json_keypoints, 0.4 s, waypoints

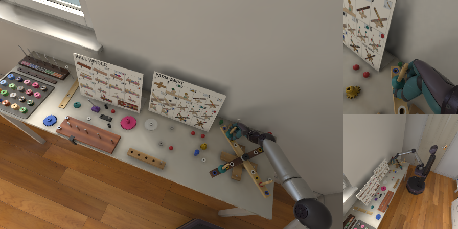R 690 166 100, -12 37 -92, 96 26 -2, 26, tips 15 19 124, 15 74 125, 6 44 66, -10 41 60, -22 40 54. Base. Camera 120 439 1058, 50 9 -86, 33 -94 10
{"arm": {"points": [704.5, 121.2, 210.2, 668.3, 159.8, 100.1, 712.4, 171.8, 99.3], "thumb": [15.4, 18.6, 124.2], "index": [14.9, 74.2, 125.3], "middle": [6.3, 44.4, 66.4], "ring": [-10.2, 41.4, 59.5], "little": [-21.7, 40.5, 53.8]}, "base": [0.0, 0.0, 0.000]}

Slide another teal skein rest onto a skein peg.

{"arm": {"points": [704.4, 121.4, 210.4, 663.3, 158.6, 100.4, 717.2, 173.3, 99.4], "thumb": [15.0, 11.6, 124.3], "index": [14.9, 81.7, 125.4], "middle": [6.3, 43.9, 69.9], "ring": [-10.2, 41.4, 61.5], "little": [-21.2, 40.0, 55.8]}, "base": [-0.1, -0.1, 0.000]}
